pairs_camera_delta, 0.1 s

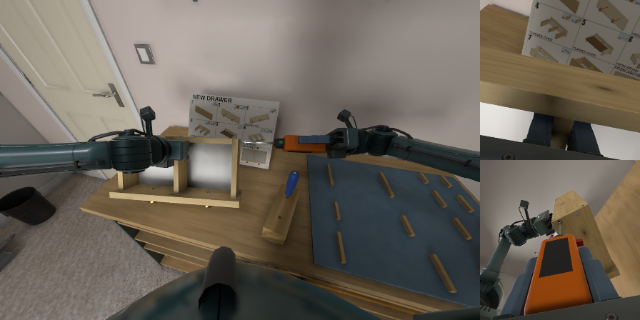R 167 -49 453, -100 0 7, 7 11 99, 42. L -182 -40 509, 9 -14 99, 100 6 -8, 14. Base. Head -5 42. Camera 551, 0 -74 -67

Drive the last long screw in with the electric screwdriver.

R: position x=-17 y=+2 z=-3 rotation rx=-0.2 ry=-0.8 rz=-0.4 grip=-10 | L: position x=+16 y=+0 z=-7 rotation rx=+0.0 ry=+1.1 rz=+1.7 grip=-14 | head pan=-0.1 tilt=+0.0
